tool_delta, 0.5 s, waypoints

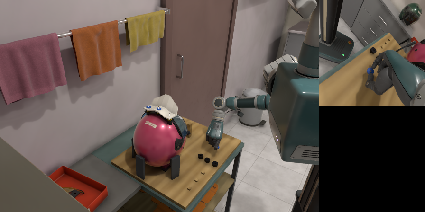R 288 832 1028, -1 100 0, -34 -1 -94, 7, tips 18 31 106, 18 62 107, 6 44 65, -10 41 58, -21 41 53. Base. Camera 1639, 0 50 87, 100 0 0

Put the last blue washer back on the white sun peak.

R476549387499500514493t500503499i501496499m500501500r500500500l500501499 B500500500
